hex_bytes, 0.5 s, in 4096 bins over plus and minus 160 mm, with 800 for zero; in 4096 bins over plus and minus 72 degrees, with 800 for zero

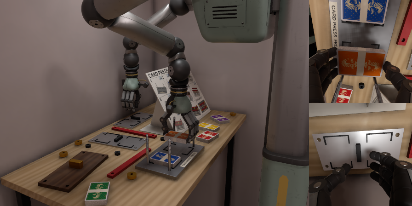R -113 374 1292, 0 100 0, -49 0 -87, 37, tips 0 -28 145, 23 26 147, 0 26 147, -23 26 147. L 79 373 917, -1 100 0, -87 -1 49, 84, tips 0 52 145, 23 -50 147, 0 -50 147, -23 -50 147. Base. Camera 1250, 0 27 96, 100 2 0

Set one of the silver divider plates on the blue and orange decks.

84E7E093D7FC80380ECB18008387FD8007AE7FF8007BA8078007BA8077D27FD9197DA81B800747800800800800800800800800800800800800800800800
